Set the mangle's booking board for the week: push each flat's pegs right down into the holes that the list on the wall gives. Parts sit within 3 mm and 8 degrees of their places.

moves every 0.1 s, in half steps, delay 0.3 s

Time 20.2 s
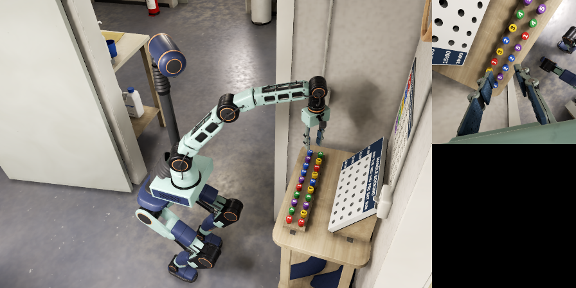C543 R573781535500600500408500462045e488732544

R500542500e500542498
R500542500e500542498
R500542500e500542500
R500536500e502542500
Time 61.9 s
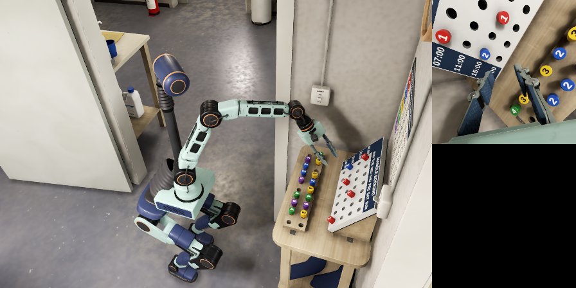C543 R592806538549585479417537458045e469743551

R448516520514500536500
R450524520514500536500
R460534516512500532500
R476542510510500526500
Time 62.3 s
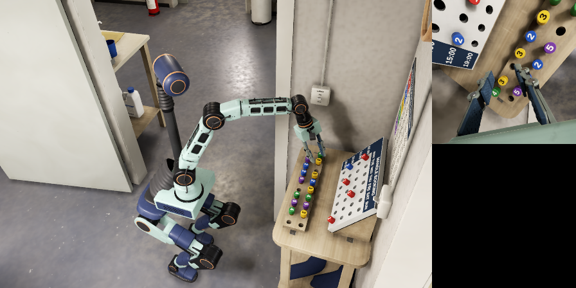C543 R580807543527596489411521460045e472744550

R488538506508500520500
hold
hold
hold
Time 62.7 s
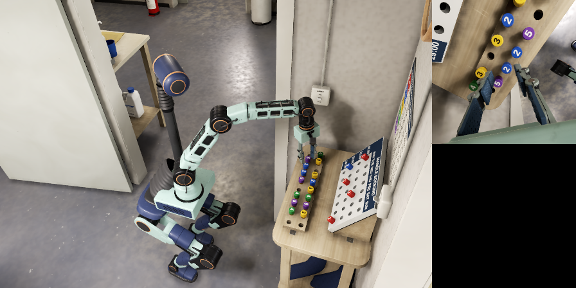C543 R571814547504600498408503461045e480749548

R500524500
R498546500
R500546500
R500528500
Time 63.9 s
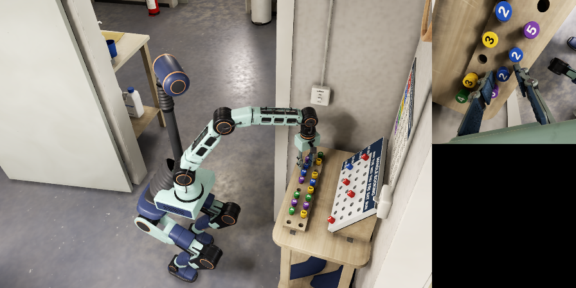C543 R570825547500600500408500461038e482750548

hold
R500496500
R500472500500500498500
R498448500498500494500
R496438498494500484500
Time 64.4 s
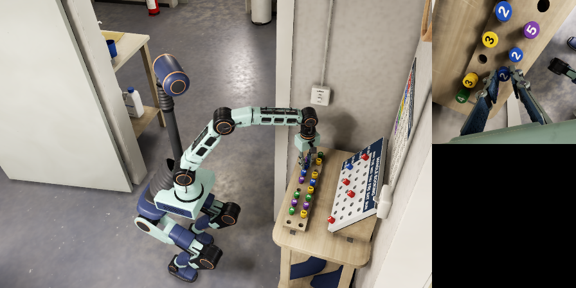C543 R570825547500600500408500461024e482750548

R500444494488500474500
R510454484486500466500
R520468476486500466500
R528482468486500466500
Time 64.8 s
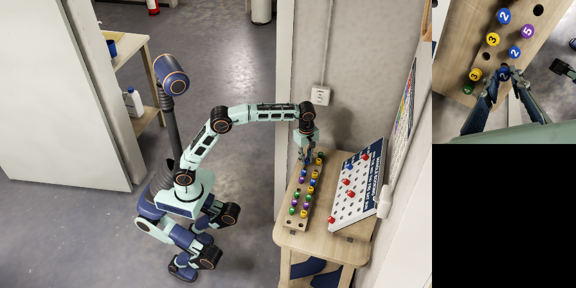C543 R570816547506600498408505461024e477747548

R532492466484502466500
R532498464484502466500
R534502464486500466500
R534504464486500466500
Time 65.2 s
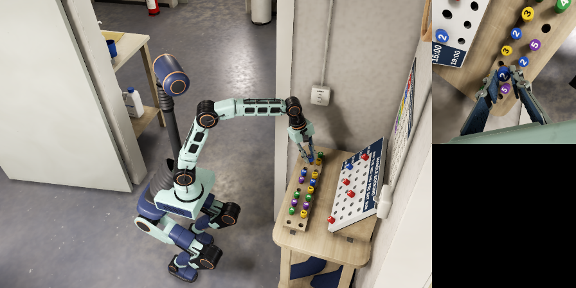C543 R574809542531594487412523460024e464740550

R536506464486500466500
R538512464484500466500
R538518466486500466500
R536526474488500470500
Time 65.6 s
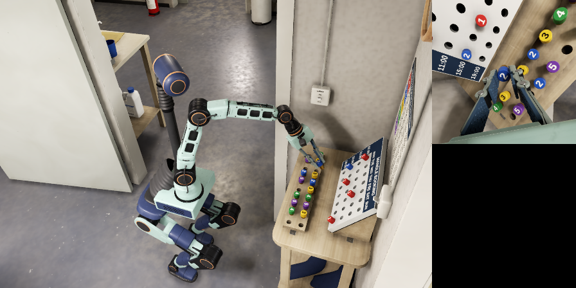C543 R581809534553582477419540457024e457738550

R534528482490500476500
R520518492494500486500
R506508498
hold
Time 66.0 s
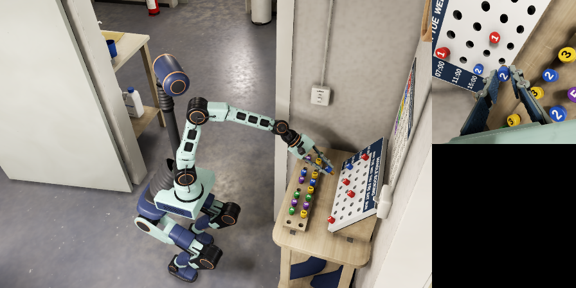C543 R589813527571564470431554451024e457738552

hold
R514512496
R526522492
R528524490
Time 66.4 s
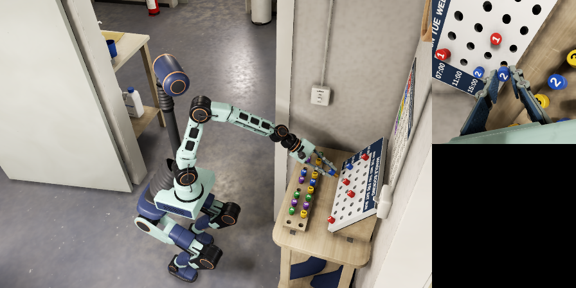C543 R592815526575558468435557450024e459739555

R524516490500500498500
R522516490
R522518490
R524520490
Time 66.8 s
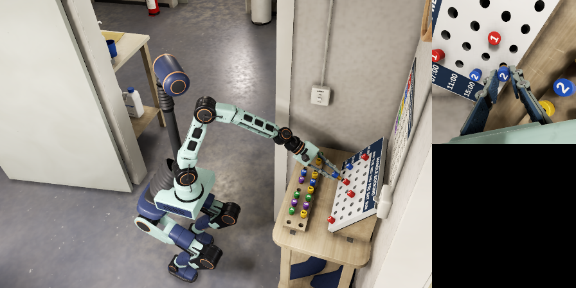C543 R596819524575558468434557450024e464741556

R524520490
R516516494
R512512496
R506508498
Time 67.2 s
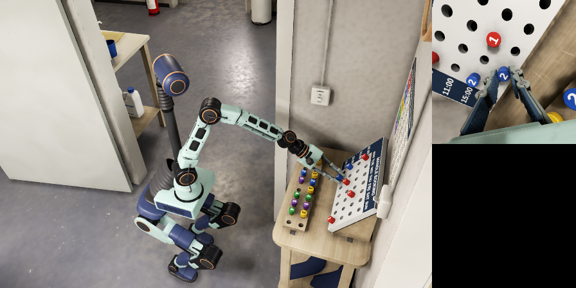C543 R601822522575558468435557450024e470743557

R500502502
R498502502
hold
hold
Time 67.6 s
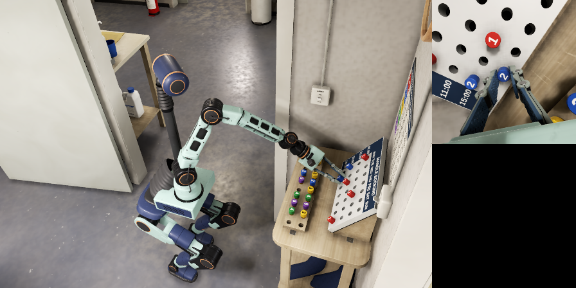C543 R602823522575558468435557450024e471744557

R498502502500500500521
hold
hold
R500498498
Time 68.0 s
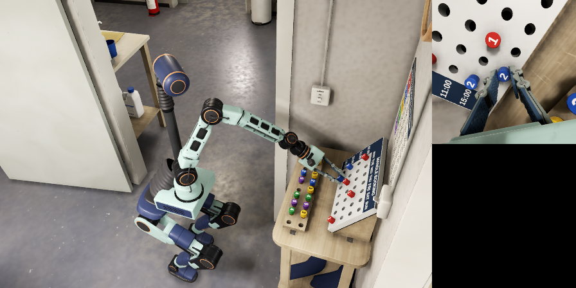C543 R602823522575557468435557450024e470744557

hold
hold
R492492504502500504500
R474476510504502508500
R462466512506502514500
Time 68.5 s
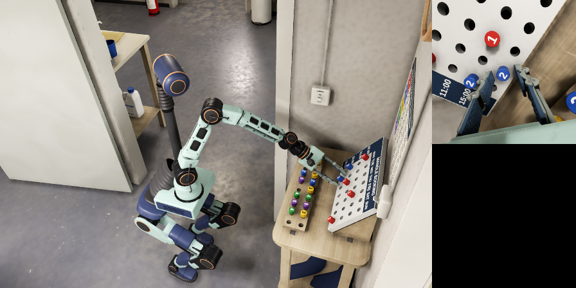C543 R601823522575558468435557450045e470744558

R458470516510500524500
R456474516512500532500
R454478522514498534500
R454486522516498534500
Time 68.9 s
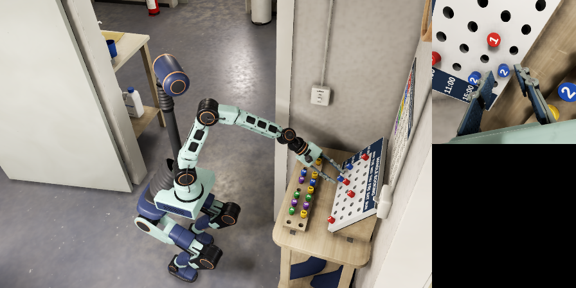C543 R597819524572563469431555452045e465741552

R456488518516498534500
R456488520514500534500
R454490520514500534500
R454492518514500534500
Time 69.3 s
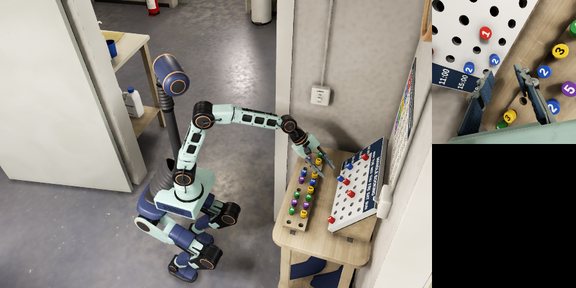C543 R587814528554581476420541457045e462739546

R454496518514500536500
R456502518514500534500
R456510516516500534500
R464520512514500532500
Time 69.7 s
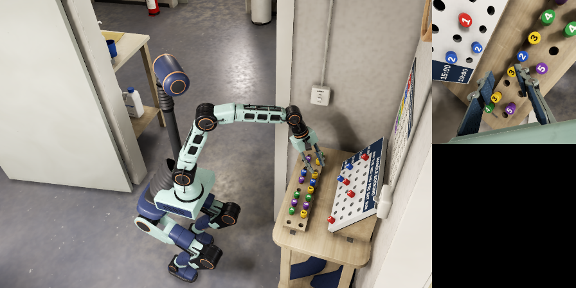C543 R577811532533593486412525460045e465741544

R478534508512500528500
R490534504508500520500
R496518500504500510500
hold
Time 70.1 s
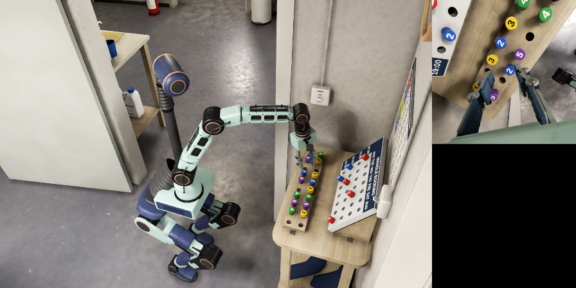C543 R568812536509600497408507461045e473745542

hold
hold
hold
R502520502e502502492
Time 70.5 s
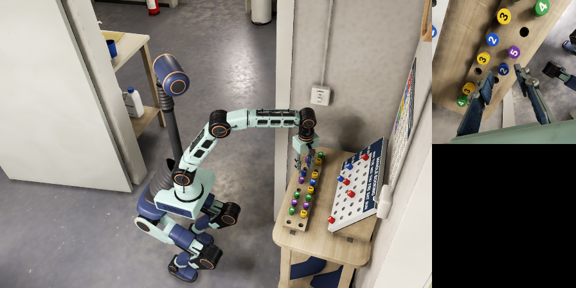C543 R566817536500600500408500461045e478748541

R504538502
R502540500
R500528500
R500514500
hold
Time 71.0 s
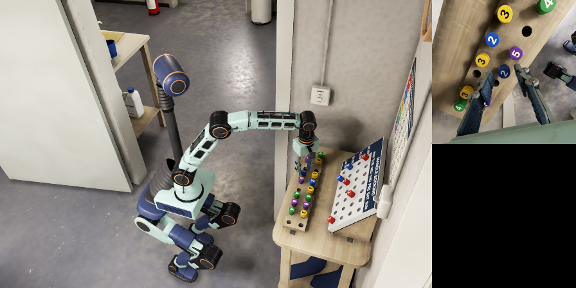C543 R567822537500600500408500461045e478748540

hold
R500500500500500500460
R500500500500500500460
R500500500500500500460
R500500500500500500465
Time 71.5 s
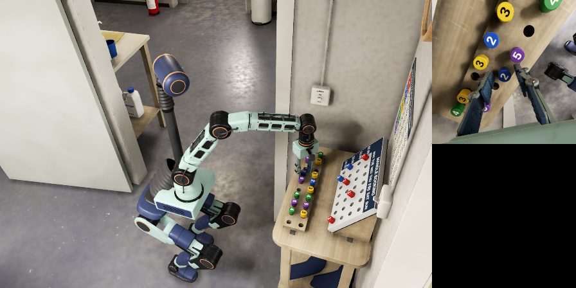C543 R567825537500600500408500461045e478748540

hold
hold
R498494500
R498470500498500498500
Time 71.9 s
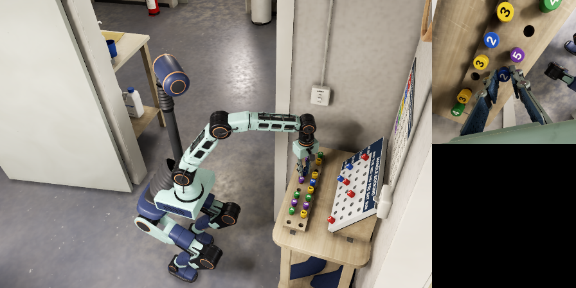C543 R567825537500600500408500461024e478748540

R500440498498500494500
R504420490492500484500
R512414478488500472500
R526422464486500466500
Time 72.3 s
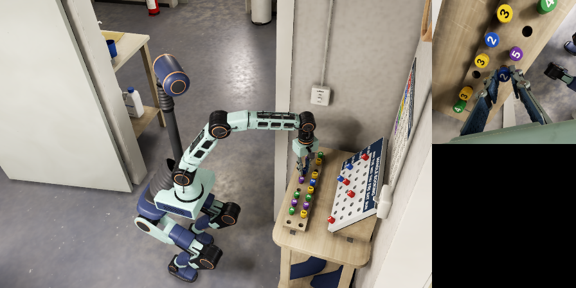C543 R567820537501600500408501461024e477748540

R540438448484500466500
R548450440486500466500
R548454438486500464500
R550454438484500464500
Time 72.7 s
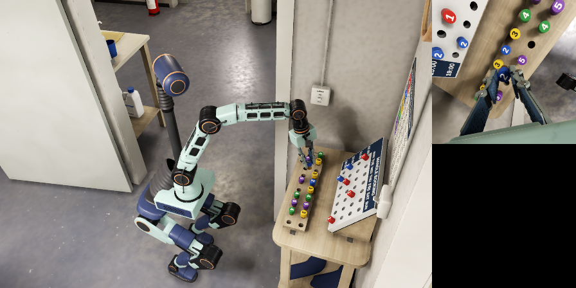C543 R571803530522597491410517461024e468743542

R550456440484500464500
R552458436484500464500
R552458436486500464500
R556464438486500464500
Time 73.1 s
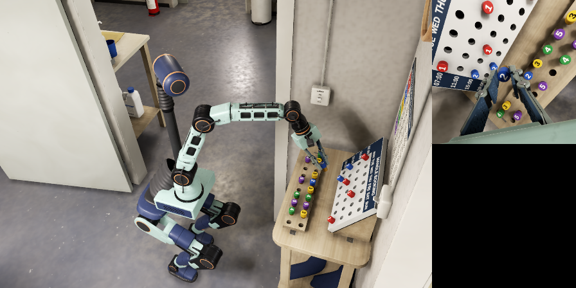C543 R582793517546587481416535457024e463740541

R558476440484502464500
R556498452488502472500
R548514470492500480500
R528514484494500488500
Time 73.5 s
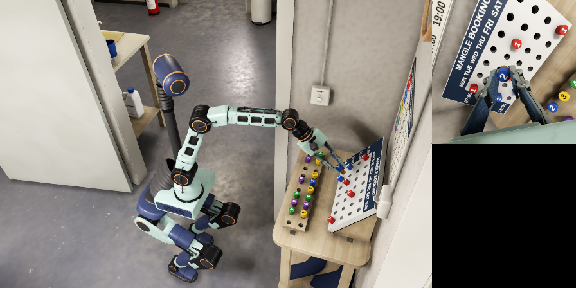C543 R594785503567569472428551453024e460739540

hold
hold
hold
hold
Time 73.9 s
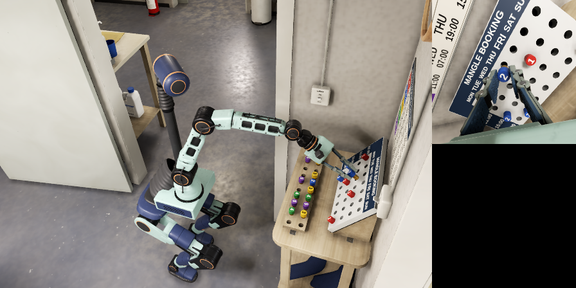C543 R602787497575558468434557450024e463741539

hold
R514514492502500500500
R526526488
R530528488
R526518492
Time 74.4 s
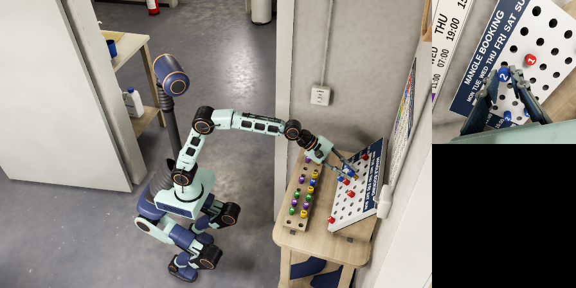C543 R602787497575558468434557450024e463740539

R522516490500500498500
R522518490
R522522488
R524522488
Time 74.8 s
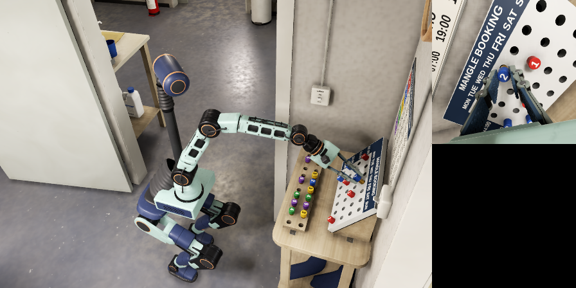C543 R608792495575558468435557450024e469744537

R518518490
R512512494
R506508498
R500504500
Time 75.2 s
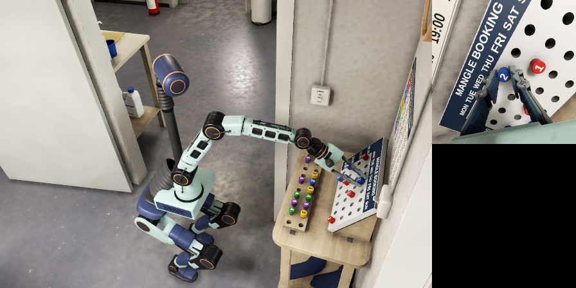C543 R612795493575558469435558451024e473746536

R498502500
hold
hold
R498502500500500502521
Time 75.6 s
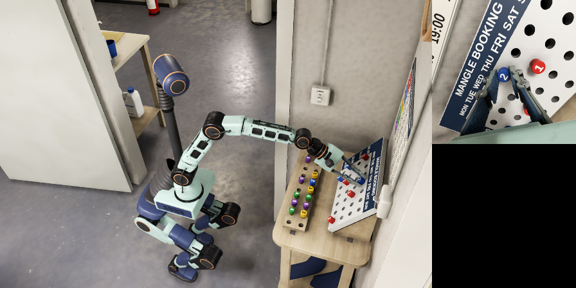C543 R612795493575558468435558451024e473746536

hold
hold
hold
hold
hold
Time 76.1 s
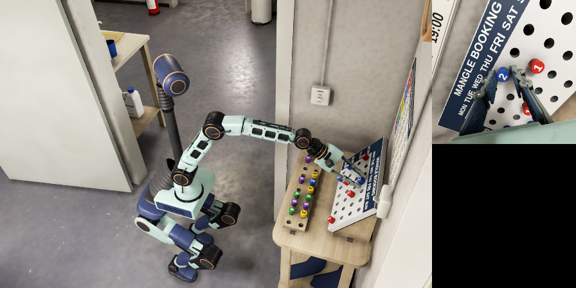C543 R611795493575558468435557450037e473746536

R490492504502500502500
R470476514504500506500
R454472524506500514500
R446486532510500526500
